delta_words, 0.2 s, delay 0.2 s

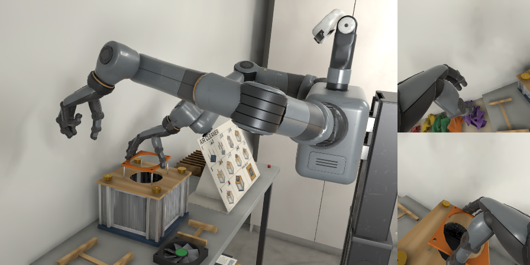R -152 461 1166, -15 98 -11, -92 -10 39, 96, tips 17 -21 118, 29 105 124, 6 112 123, -18 112 119. L -278 295 914, 0 100 1, 98 0 -22, 44, tips 17 -17 123, 26 -77 124, 6 -77 125, -13 -40 67. Base. Camera 697, 2 29 96, 100 -6 0

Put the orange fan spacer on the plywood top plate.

R right 1 up 1 tipnear 4 ccw 1 tipleft 3t499503501i500502500m500495501r500498501 L right 0t500500500i500500500m500501500r500500500
